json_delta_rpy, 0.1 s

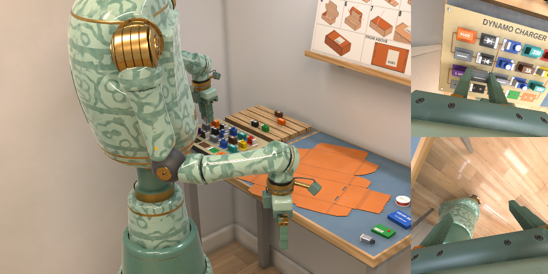R 361 -308 58, 0 0 -100, 0 -100 0, 110. L 161 419 69, 8 5 -100, 61 -80 1, 31. Base. Camera 248 -1554 927, -5 90 -43, 100 2 -7

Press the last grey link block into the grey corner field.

{"left": {"position": {"x": -20.2, "y": -1.9, "z": -8.0}, "grip": 0.01}}
